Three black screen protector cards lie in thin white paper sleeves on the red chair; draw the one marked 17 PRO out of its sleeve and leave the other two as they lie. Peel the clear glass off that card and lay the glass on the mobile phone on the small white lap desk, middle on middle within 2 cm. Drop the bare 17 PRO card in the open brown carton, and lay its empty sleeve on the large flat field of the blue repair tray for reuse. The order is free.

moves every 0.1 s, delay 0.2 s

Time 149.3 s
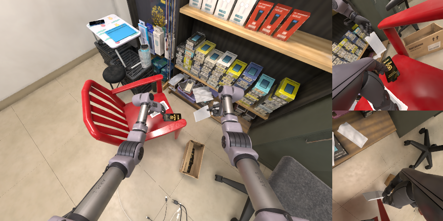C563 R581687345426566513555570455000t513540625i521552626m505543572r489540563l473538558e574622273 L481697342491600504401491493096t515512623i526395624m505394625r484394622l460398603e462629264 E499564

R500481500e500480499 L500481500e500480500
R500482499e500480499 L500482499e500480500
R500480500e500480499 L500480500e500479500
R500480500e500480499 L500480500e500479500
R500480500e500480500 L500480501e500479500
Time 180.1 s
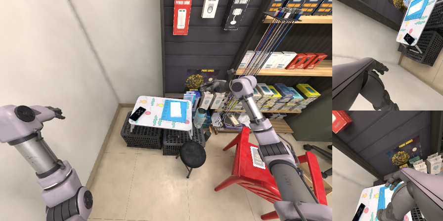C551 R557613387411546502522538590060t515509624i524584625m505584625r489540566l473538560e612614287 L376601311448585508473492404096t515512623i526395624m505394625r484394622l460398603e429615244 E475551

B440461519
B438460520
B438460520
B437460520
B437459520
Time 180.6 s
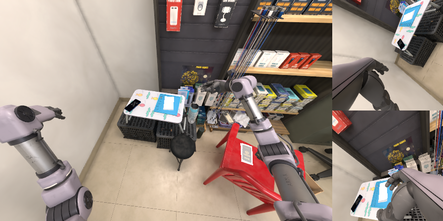C551 R557613387411546501522538590060t515509624i524584625m505584625r489540566l473538560e612614287 L376601311448585507473492404096t515512623i526395624m505394625r484394622l460398603e429615243 E475551

B437460520
B439461519
B443463518
B445464518
B449467517
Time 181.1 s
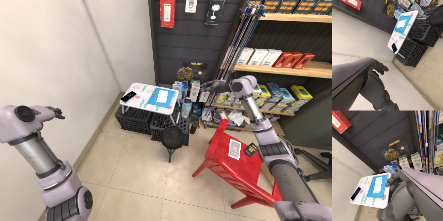C551 R557613387411546502522538590060t515509624i524584625m505584625r489540566l473538560e612614287 L376601311448585507473492404096t515512623i526395624m505394625r484394622l460398603e429615244 E475551

B454471515
B459474513
B465478511
B471481509
B477485507
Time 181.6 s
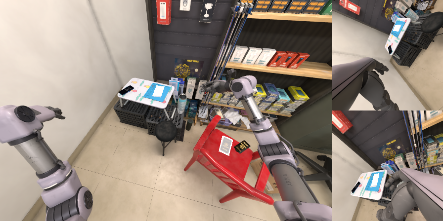C551 R557613387411546502522538590060t515509624i524584625m505584625r489540566l473538560e610614288 L376601311448585508473492404096t515512623i526395624m505394625r484394622l460398603e427615246 E475551

B484490505
B491495503
B496497502
B495494503
B488488507
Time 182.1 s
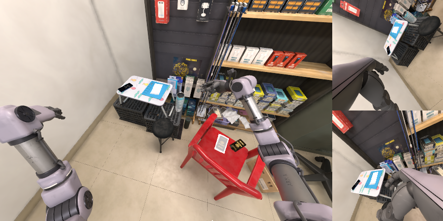C551 R557613387411546502522538590060t515509624i524584625m505584625r489540566l473538560e610614288 L376601311448585507473492404096t515512623i526395624m505394625r484394622l460398603e427615246 E475551

B480480511
R504501497500500500500 B474473514
B468466518
B463461522
B459457524
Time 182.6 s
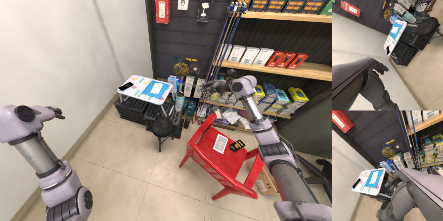C551 R557613387411546502521538590060t515509624i524584625m505584625r489540566l473538560e612614288 L376601311448585507473492404096t515512623i526395624m505394625r484394622l460398603e429615245 E475551

B455452526
B453449527
B452448528
B450446530
B449445531
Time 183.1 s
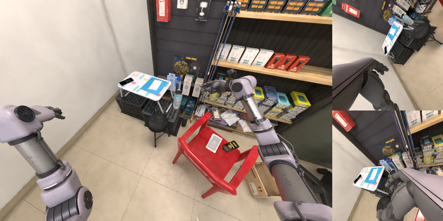C551 R557613387411546502521538590060t515509624i524584625m505584625r489540566l473538560e613614288 L376601311448585508473492404096t515512623i526395624m505394625r484394622l460398603e430615244 E475551

B451447529
B452448528
B455452526
B458456524
B462460522
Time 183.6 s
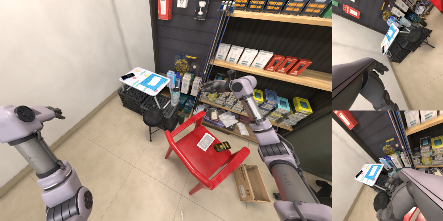C551 R557613387411546502521538590060t515509624i524584625m505584625r489540566l473538560e612614288 L376601311448585508473492404096t515512623i526395624m505394625r484394622l460398603e429615244 E475551

B467466519
B473471516
B479478512
B486485509
B493493504
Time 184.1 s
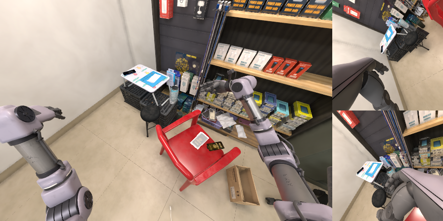C551 R557613387411546502521538590060t515509624i524584625m505584625r489540566l473538560e611614288 L376601311448585508473492404096t515512623i526395624m505394625r484394622l460398603e428615245 E475551

B497495503
B495490504
B491480509
B485469514
B481459519
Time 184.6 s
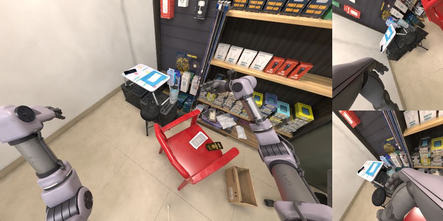C551 R557613387411546502521538590060t515509624i524584625m505584625r489540566l473538560e612615288 L375600311447585508473492404096t515512623i526395624m505394625r484394622l460398603e429615245 E475551

B478452522
B475445526
B473441527
B471436530
B471435530
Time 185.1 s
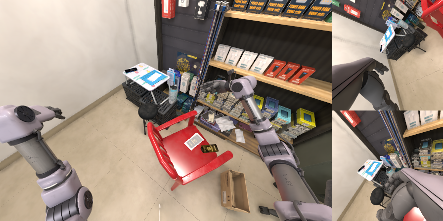C551 R557613387411546502521538590060t515509624i524584625m505584625r489540566l473538560e613614289 L376601311448585508473492404096t515512623i526395624m505394625r484394622l460398603e430615245 E475551

B471434531
B473438529
B474441527
B476446525
B478453522
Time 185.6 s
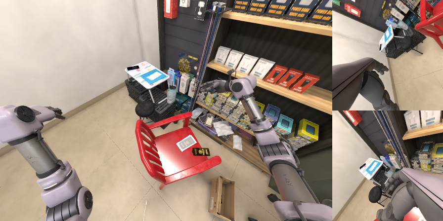C551 R557613387411546502521538590060t515509624i524584625m505584625r489540566l473538560e612614289 L376601311448585508473492404096t515512623i526395624m505394625r484394622l460398603e429615245 E475551

B482461518
B487471513
B492481509
B496492504
hold
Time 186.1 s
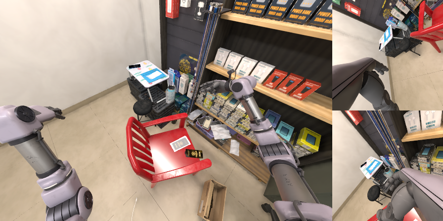C551 R557613387411546502521538590060t515509624i524584625m505584625r489540566l473538560e610614288 L376601311448585508473492404096t515512623i526395624m505394625r484394622l460398603e426615246 E475551

hold
hold
hold
hold
hold
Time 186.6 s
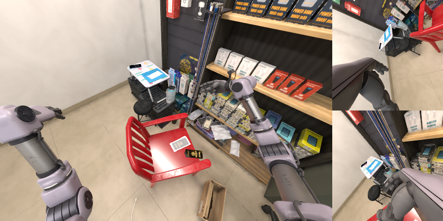C551 R557613387411546502521538590060t515509624i524584625m505584625r489540566l473538560e610614288 L376601311448585508473492404096t515512623i526395624m505394625r484394622l460398603e427615246 E475551

hold
hold
hold
E499500
E484507
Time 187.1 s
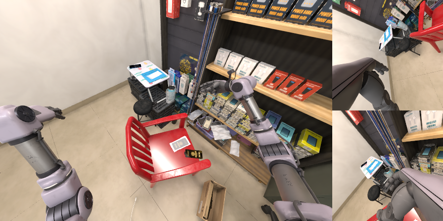C551 R557613387411546502521538590060t515509624i524584625m505584625r489540566l473538560e610614288 L376601311448585507473492404096t515512623i526395624m505394625r484394622l460398603e427615246 E475551

E455521
E423536
E400547
E398548
E417539
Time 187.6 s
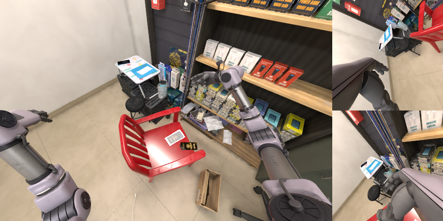C556 R527612396413546485504538592060t515509624i524584625m505584625r489540566l473538560e598613309 L363599288447585497492492401096t515512623i526395624m505394625r484394622l460398603e426614233 E464556

hold
hold
hold
hold
hold
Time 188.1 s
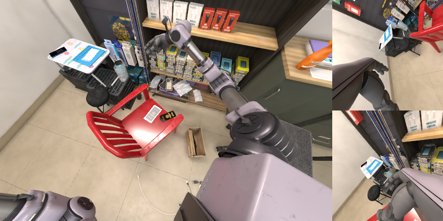C565 R471609398423546456473538588060t515509624i524584625m505584625r489540566l473538560e567611340 L353597241451585480526492404096t515512623i526395624m505394625r484394622l460398603e430611211 E444565

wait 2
R500501500 L500501500
R500504500e500504500 L500504500e500504500
R500510500e500510500 L500510500e500510500
R500516500e500517500 L500516500e500516500
R500521500e500521500 L500521500e500521500
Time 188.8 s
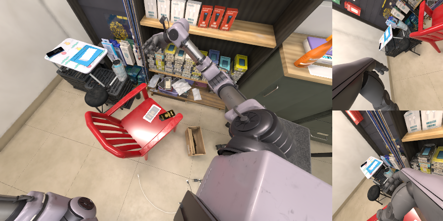C565 R470609398423546456472538588060t515509624i524584625m505584625r489540566l473538560e566610340 L353597240451585480526492404096t515512623i526395624m505394625r484394622l460398603e430611210 E444565

R500525500e501523499 L500525500e501524499
R500527500e501524499 L500527500e502525499
R500525500e501523499 L500525500e501524499
R500522500e500522500 L500522500e500522500
R500521500e500522500 L500521500e500522500
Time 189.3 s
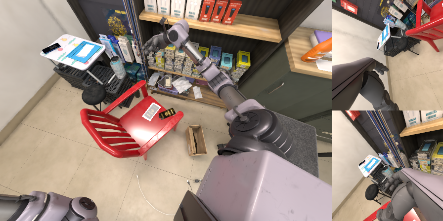C565 R470611398423546456472538588060t515509624i524584625m505584625r489540566l473538560e567611340 L353599240451585480526492404096t515512623i526395624m505394625r484394622l460398603e431613210 E444565

R500522500e500523500 L500522500e500523500
R500523500e500522500 L500522500e500522500
R500521500e500521500 L500521500e500521500
R500522500e500521500 L500522500e500522500
R500520500e500521500 L500521500e500521500
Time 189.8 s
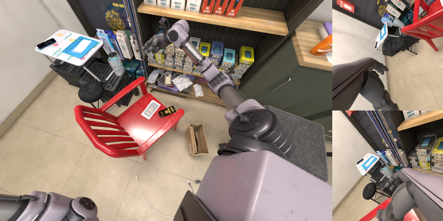C565 R470611398423546456472538588060t515509624i524584625m505584625r489540566l473538560e566610340 L353599240451585480526492404096t515512623i526395624m505394625r484394622l460398603e431611210 E444565

R500521500e500521500 L500521500e500521500
R500520500e500521500 L500520500e500521500
R500522500e500522500 L500522500e500522500
R500522500e500522500 L500522500e500522500
R500521500e500522500 L500521500e500521500
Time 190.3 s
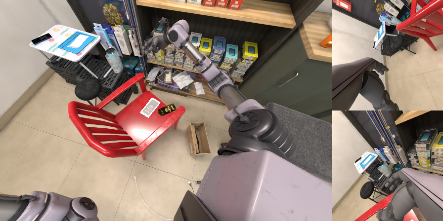C565 R470611398423546456472538588060t515509624i524584625m505584625r489540566l473538560e567611340 L353599240451585480526492404096t515512623i526395624m505394625r484394622l460398603e431613210 E444565

R500521500e500521500 L500520500e500521500
R500520500e500521500 L500520500e500520500
R500517500e500520501 L500517500e499519501
R500511500e499516502 L500512500e498514501
R500505500
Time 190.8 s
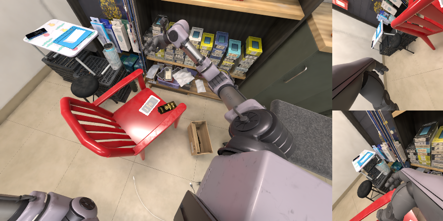C565 R470610398423546456472538588060t515509624i524584625m505584625r489540566l473538560e566610340 L353598240451585480526492404096t515512623i526395624m505394625r484394622l460398603e431611210 E444565

hold
hold
hold
hold
R508522495494500499500t500501500i500499500m500499500
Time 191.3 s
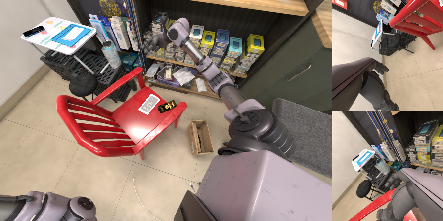C565 R470609398423546456472538588060t515509624i524584625m505584625r489540566l473538560e566611340 L353597240451585480526492404096t515512623i526395624m505394625r484394622l460398603e430611210 E444565

R515543490487500497500t500502500i500498500
R521554487484501497500t500504500
R523553485484502497500t500509500i500496500m500496500r500500498l500500498
R525553485483502496500t500502500i500498500m500497500r500499500l500499500
R525550485483503496500t500505500i500497500m500497500r500500499l500500499
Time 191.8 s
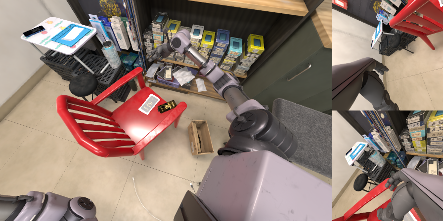C565 R478631392424538448476558578051t515515624i524581625m505581625r489540565l473538559e576612338 L353597240451585480526492404096t515512623i526395624m505394625r484394622l460398603e430611210 E444565

R527548484483504496500t500499500i500499500m500499500r500500501l500500501
R530547483483504496500t500502500i500498500m500499500
R534546482483505496500t500508499i500495500m500495499r500500499l500500499
R534543482483506496500t500501500i500497500m500497500r500500501l500500501
R535540482483507495500t500502500r500501500l500500501
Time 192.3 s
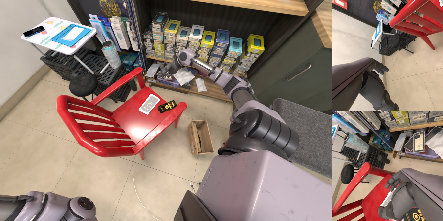C565 R493655383422526444486581558041t515520624i523576625m505577625r489540565l473537559e588611333 L353597240451585480526492404096t515512623i526395624m505394625r484394622l460398603e430611210 E444565

R536538482484508495500t500498501i500499501r500500501l500500501
R537536483485508495500t500501500i500499500
R538534482484509495500t500506499i500496499m500497499r500500499l500500499
R539531483485510495500t500501500i500498500m500497500r500500499
R540529484486510494500t500503500i500498500m500499500
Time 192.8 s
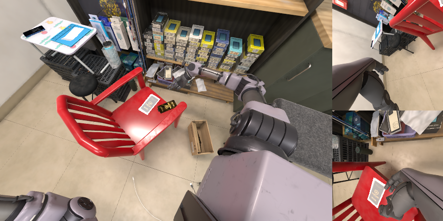C565 R510672375416518449498593536039t515521624i523574625m505576625r489540566l473537560e599607330 L353597240451585480526492404096t515512623i526395624m505394625r484394622l460398603e430611210 E444565

R541527484486510493500t500510498i500494499m500496499r500500498l500501498
R539525484487511493500t500501500i500498500m500498500r500500501l500500501
R535524486488510495500t500499500m500500501r500500501l500500501
R528524488490508497500t500502500i500499500m500498500r500500499l500500499
R512523491493505501500t500498501i500500501m500498500r500500501l500500501
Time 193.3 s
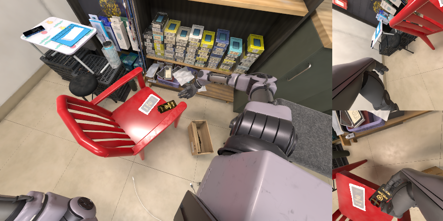C565 R531686367408516463513599509032t515525624i523571625m505573625r489540566l473538559e607602327 L353597240451585480526492404096t515512623i526395624m505394625r484394622l460398603e430611210 E444565

R498523494496502504500t500500501i500499500m500499500r500500501l500500501
R490522496497500506500t500497501m500499501
R489523497498499507500t500499500
R490523497498500507500m500498500
R491522496498500506500
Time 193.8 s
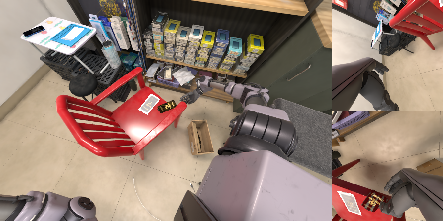C565 R531697365407507465506600502030t515524624i522569625m505571626r489540566l473538560e601617321 L353597240451585480526492404096t515512623i526395624m505394625r484394622l460398603e430611210 E444565

R494514497498500504500
R497505499
hold
hold
hold
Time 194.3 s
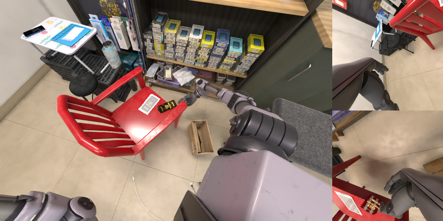C565 R528702364406500465500600500030t515524624i522569625m505569625r489540566l473538560e594624319 L353597240451585480526492404096t515512623i526395624m505394625r484394622l460398603e430611210 E444565

hold
R495500498i500501500
R491500496t500506499i500498500m500497499r500500499l500500499
R489501495t500501500i500499500m500499500r500499500l500500499
R489501495t500503500i500496500m500496500r500500501l500499500
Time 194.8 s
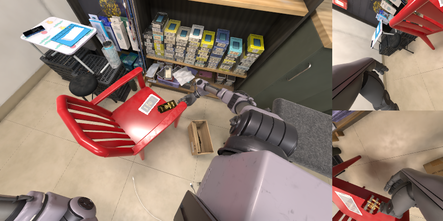C565 R526702363407500465500600500029t515525624i522569625m505569625r489540566l473538560e594625319 L353597240451585480526492404096t515512623i526395624m505394625r484394622l460398603e430611210 E444565

R489501496t500503500i500496500m500496500r500500501l500500501
R489500496i500496500m500496500
R488501496t500503500i500496500m500496500
R489501496t500501500i500499500m500499500
R493500497t501509498i500496499m500496499r500500498l500500498
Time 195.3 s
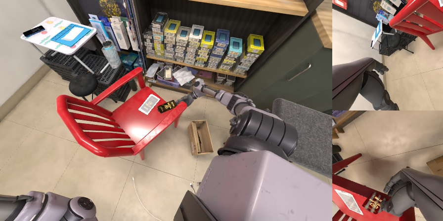C565 R521703361406500465500600500018t515530624i522564625m505563625r489540567l473538560e593626317 L353597240451585480526492404096t515512623i526395624m505394625r484394622l460398603e430611210 E444565

R498500499t500499500i500499500m500499500r500500499l500500499
Rt500499500
Rt500507498i500496499m500496499r500500499l500500499
Rt500499501i500499501m500499501r500500501l500500501
Rt500501501i500497500m500497500r500500501
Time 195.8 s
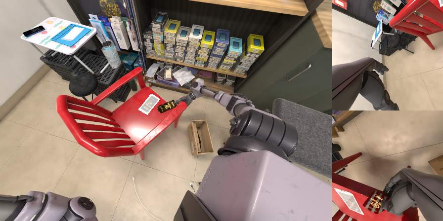C565 R519703360406500465500600500008t516536623i522559624m505559624r489540565l473538558e593627317 L353597240451585480526492404096t515512623i526395624m505394625r484394622l460398603e430611210 E444565

Rt499500502i500497501m500497501
Rt500503500i500495500m500495500
Rt500505500i500495500m500495500
Rt500505500i499494500m500495500
Rt500504500m500496500
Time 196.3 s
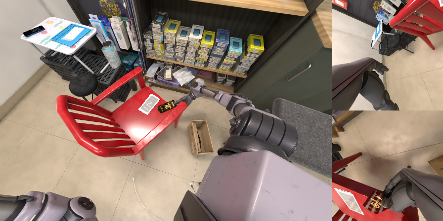C565 R519703360406500465500600500001t515538624i521554626m505553625r489540566l473538560e593627317 L353597240451585480526492404096t515512623i526395624m505394625r484394622l460398603e430611210 E444565

Rt500502500m500499500
Rt501506498i500497498m500498498r500500499l500500499
Rt501510496i500495497m500496497r500500497l500500497
Rt501512495m500495497
Rt501511496i500494498m500495498r500500497l500500497
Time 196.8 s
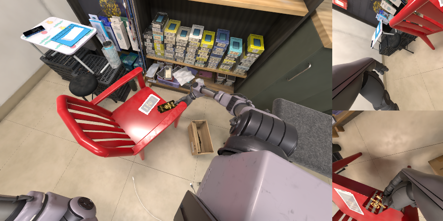C565 R519703360406500465500600500000t515540624i521552625m505552625r489540565l473538558e593627317 L353597240451585480526492404096t515512623i526395624m505394625r484394622l460398603e430611210 E444565

Rr500500497l500500498
Rt501510497r500500497l500500498
Rr500500497l500500498
R500499500
R500497500r500501497l500501498
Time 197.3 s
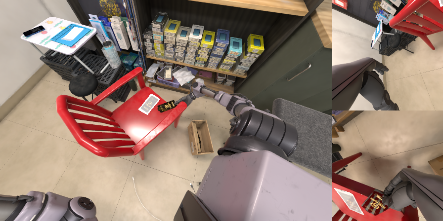C565 R519703360406500465500600500000t515540624i521552625m505551625r489540560l473538555e593627317 L353597240451585480526492404096t515512623i526395624m505394625r484394622l460398603e430611210 E444565

R500494500
R500492500
R500490500r500501499l500501498
R499486502
R498482504
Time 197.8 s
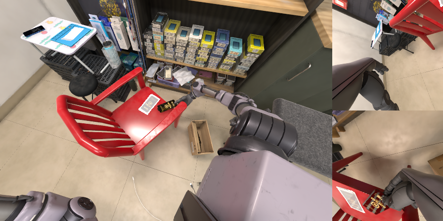C565 R519700360406500465500600500000t515540624i521552625m505551625r488541557l473539552e596625317 L353597240451585480526492404096t515512623i526395624m505394625r484394622l460398603e430611210 E444565

R498479505m500495497r500501499l500501499
R497477506
R497476506
R497477506
R499486503
